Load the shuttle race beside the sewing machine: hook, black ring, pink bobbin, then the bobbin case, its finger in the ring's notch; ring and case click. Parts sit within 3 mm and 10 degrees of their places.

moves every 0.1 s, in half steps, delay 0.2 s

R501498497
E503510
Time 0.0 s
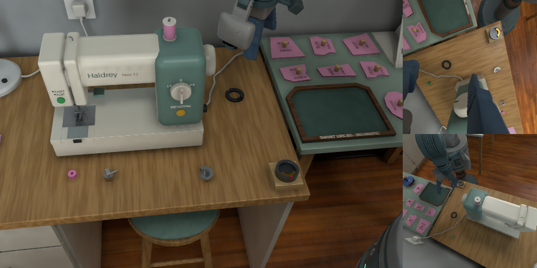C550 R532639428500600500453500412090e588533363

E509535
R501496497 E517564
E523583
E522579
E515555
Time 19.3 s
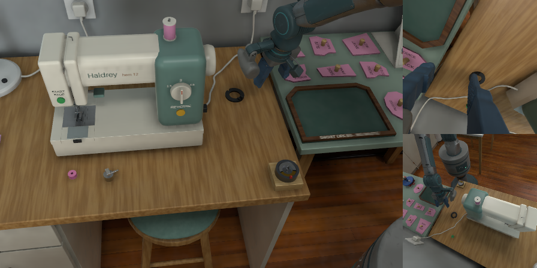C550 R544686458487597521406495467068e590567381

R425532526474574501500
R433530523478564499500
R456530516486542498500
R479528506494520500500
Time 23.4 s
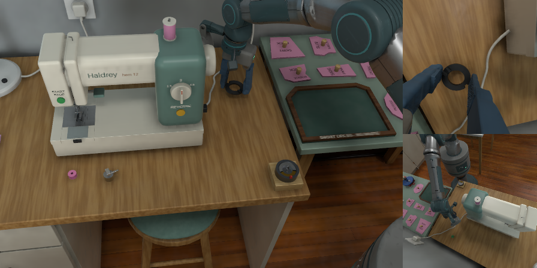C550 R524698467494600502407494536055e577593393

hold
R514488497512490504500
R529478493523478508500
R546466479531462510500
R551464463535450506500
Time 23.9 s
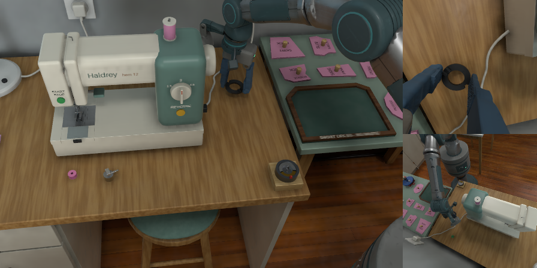C550 R526697467492599507406491531055e579585391

R551466445534440498500
R549470431529434492500
R544478423522432486500
R539482418518432482500
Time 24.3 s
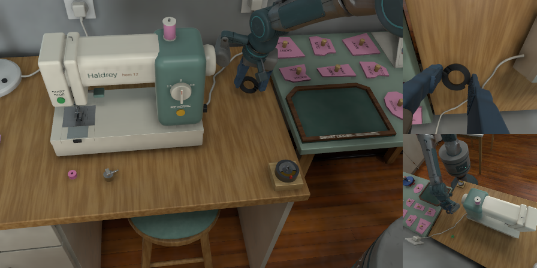C550 R536690458483595526402485491055e588566379

R534486413513430479500
R530488409511430478500
R528490408510430478500
R527490407509430479500
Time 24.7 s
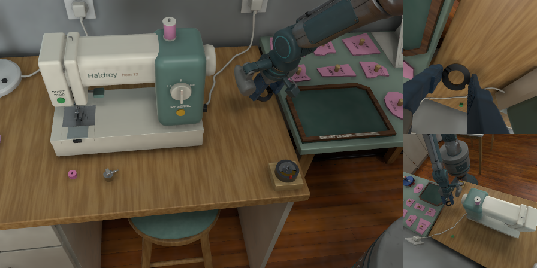C550 R544687441481594529417501444055e593556368

R528490407509430480500
R530488407509430479500
R530488407509430479500
R530486406508430480500
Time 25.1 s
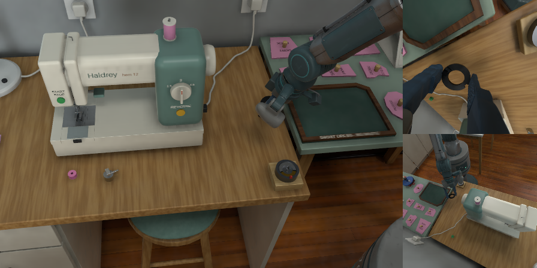C550 R549686425481594527450514414055e596550360

R531488405506430480500
R530492405504430480500
R532498407497430478500
R532504410486434473500
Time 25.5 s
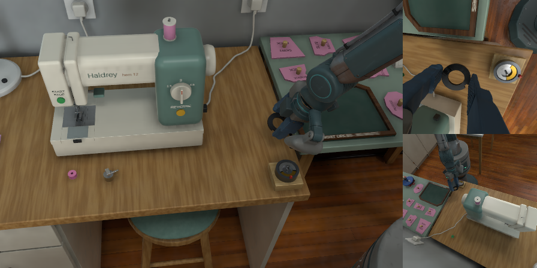C550 R555684406481595524500525403055e601544349

R529514425474448469500
R527524444466462468500
R518530467472478476500
R510530483484490488500
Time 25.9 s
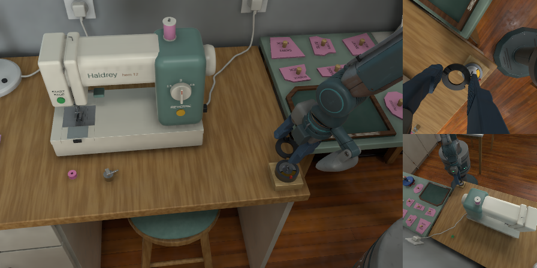C550 R563686387493600507550509414055e601543346

R504518493
hold
R501498498
R501498498500500500500
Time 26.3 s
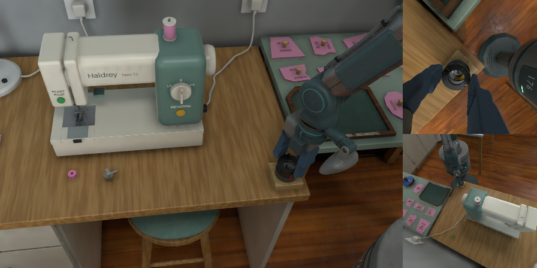C550 R565691384502600496557496418055e597546350

hold
hold
hold
R501506498
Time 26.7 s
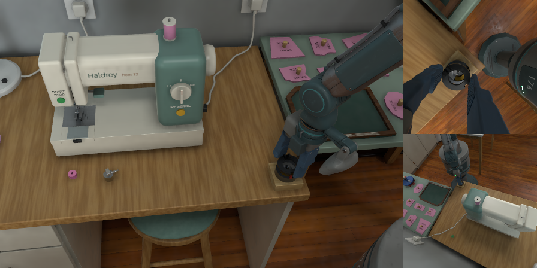C550 R565691384502600496557496418055e597546350

R501514498499500502500
R501512498
hold
hold
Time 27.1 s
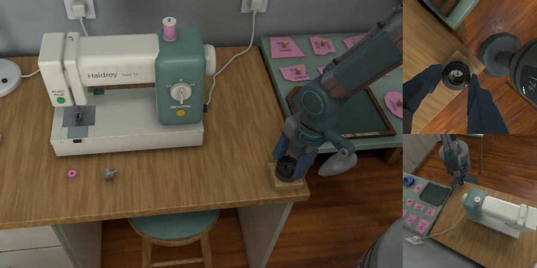C550 R565693384501600495557495418055e596547352

hold
R501498498
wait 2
R501502498
R501506498
R501508498
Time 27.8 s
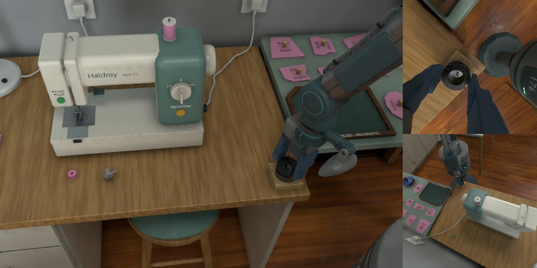C550 R565693384501600495557495418055e596547352

R501510496
R501508496
R501504496
R501502496500500500500
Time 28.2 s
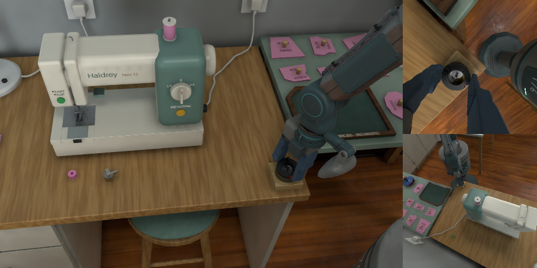C550 R565695384501600495556496418055e595548353

hold
R501502496
hold
hold
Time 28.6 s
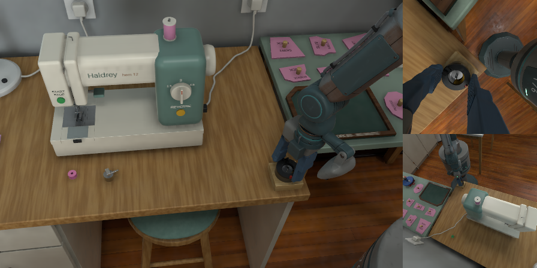C550 R565695384501600496556496418055e594548353

R501500496
R501500496500500500515
R501500496500500500512
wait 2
R501496498
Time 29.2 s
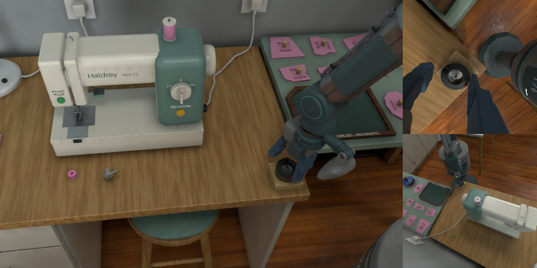C550 R565696383501600496556496418068e594548353

R502490497
R503482495500500500505
R503468495
R502460497
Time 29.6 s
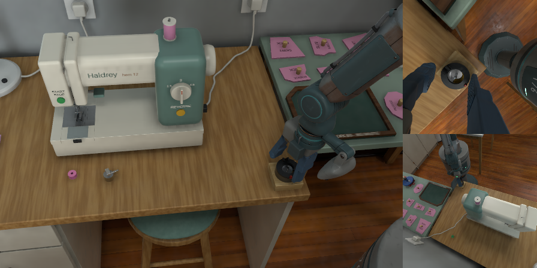C550 R565694383501600496556496418067e595547352

R501462498
R503472499
hold
R501494498
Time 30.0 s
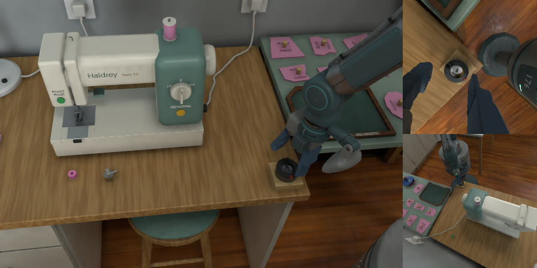C550 R565688383501600496556496418072e599544348

hold
hold
R481494499506508506500
R458490501514518512500
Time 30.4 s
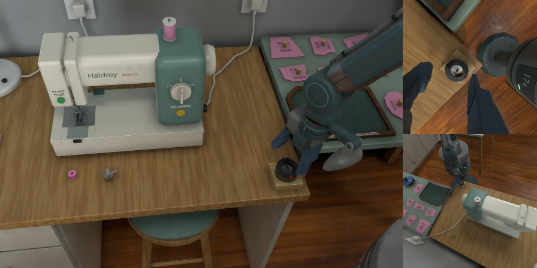C550 R565687383501600495556495418072e600544347

R431486503519528519500
R409486504519538523500
R396486504515544528500
R392486503511548529494
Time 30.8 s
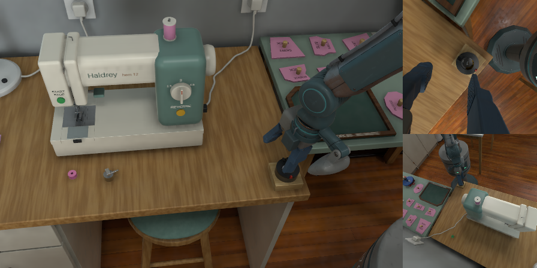C550 R555685384492600505544508410072e599543344

R394488501503552528500
R395490500496552526490
R397492500490552523500
R400494500487554519496
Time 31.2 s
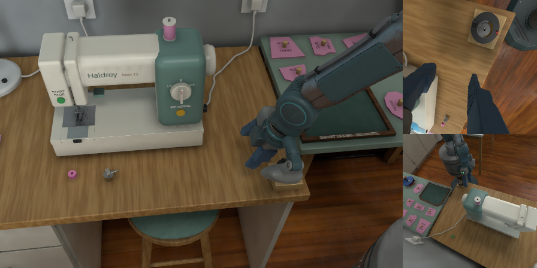C550 R533683384478596517507518402062e594544342

R400496500485554517500
R399496503482554517496
R398496504484552517500
R399496504482552515495
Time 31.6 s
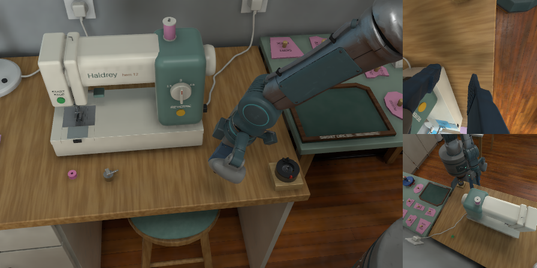C550 R511682385473595517468508406055e584548343

R402496501480552514500
R403496499481554515496
R404498497482554515500
R402498498482552513496
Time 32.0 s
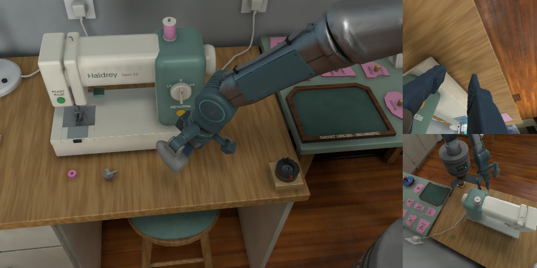C550 R490682386470594515435492425046e573555345

R403498501482552514500
R402498503482552515494
R401498504480552515500
R399500503478552514500
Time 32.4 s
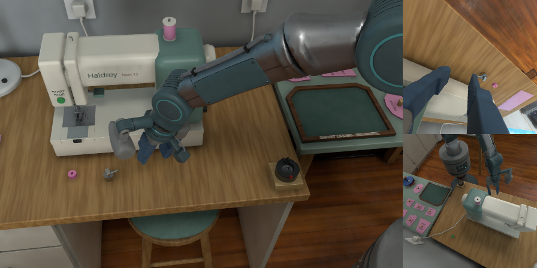C550 R470682386468594515413477457037e562564346

R399506502481550512500
R401514503481548509500
R404524502482542507500
R408532502484538505500
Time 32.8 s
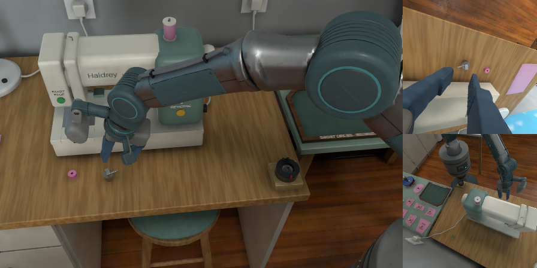C550 R446684387466593513406466499035e548581347

R414540502486534504500
R423542502489528504500
R451538500493518504500
R479530500497508503500
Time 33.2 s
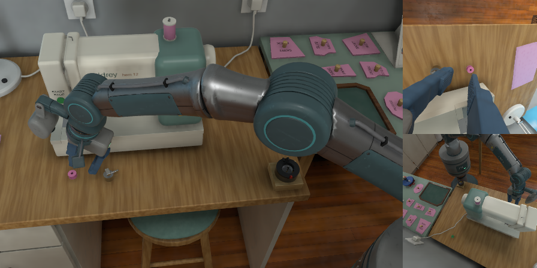C550 R428692387468594511410466526035e536606349

R496514499
R503504501501500502500
hold
hold
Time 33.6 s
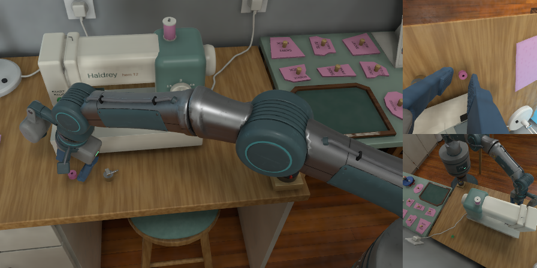C550 R424696387468594511411466530035e534613349

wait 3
R504496501
hold
hold
R504498501
hold
R504498501
R501508502
R496518508500500500495
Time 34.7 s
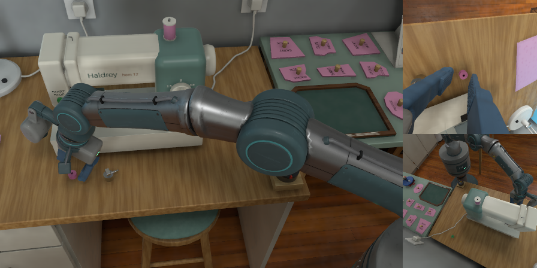C550 R425697388468594511411466530035e534613350

R496526508
R498522505500500500492
R503518501
R503516501
